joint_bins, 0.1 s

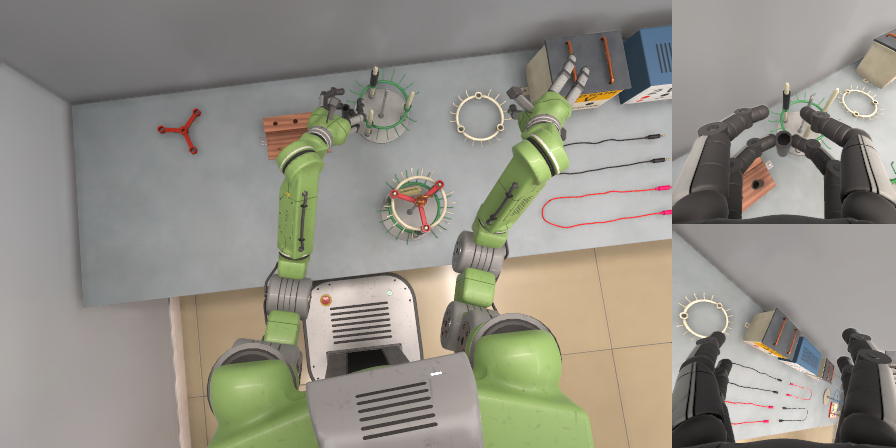R joints 20 5 51 99 38 -131 70, 562 -417 396, 66 -42 -62, 34 -57 75, 126, tips 18 -74 147, 18 74 147, -18 74 147, -18 -74 147. L joints -14 -10 59 74 43 -86 96, 633 -12 264, 66 -46 -59, -58 -82 -1, 34, tips 18 25 147, 18 -25 147, -18 -15 145, -18 15 145. Torso joints 737. Base. Camera 236 39 1345, 11 1 -99, -11 -99 -2

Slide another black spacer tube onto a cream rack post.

128 128 128 128 128 128 128 255 128 128 128 128 128 128 128 128 128 128 128 128 119 134 129 123 119 129 138 68 128 128 128 128 128 128 128 128 128 128 128 128 128 128 128 128
